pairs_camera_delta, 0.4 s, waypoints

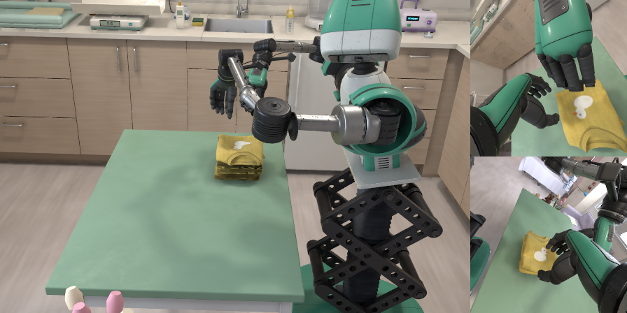R 76 -168 1769, -5 95 31, -31 28 -91, 53, tips 15 13 124, 21 81 125, 4 81 125, -13 81 122, -28 84 110. L -25 -147 1729, -2 95 30, 22 29 -93, 53, tips 14 -13 124, 21 -81 125, 4 -81 125, -12 -81 122, -28 -83 110. Base. Camera 850, 3 -89 -46

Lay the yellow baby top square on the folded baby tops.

R: position x=+1 y=-26 z=+6 rotation rx=+2.4 ry=+4.9 rz=+1.6 grip=+14 thumb thumb_x=+0 thumb_y=-7 thumb_z=+0 index index_x=+0 index_y=+7 index_z=+0 middle middle_x=+0 middle_y=+6 middle_z=+0 ring ring_x=+0 ring_y=+7 ring_z=+0 little little_x=+0 little_y=+4 little_z=+0 | L: position x=+7 y=+5 z=-54 rotation rx=+2.7 ry=-5.7 rz=-2.0 grip=+14 thumb thumb_x=+1 thumb_y=+7 thumb_z=+0 index index_x=+0 index_y=-7 index_z=+0 middle middle_x=+0 middle_y=-5 middle_z=+0 ring ring_x=+0 ring_y=-7 ring_z=+0 little little_x=+1 little_y=-5 little_z=+0 | base forward=+0 left=+0 turn_left=+0.0
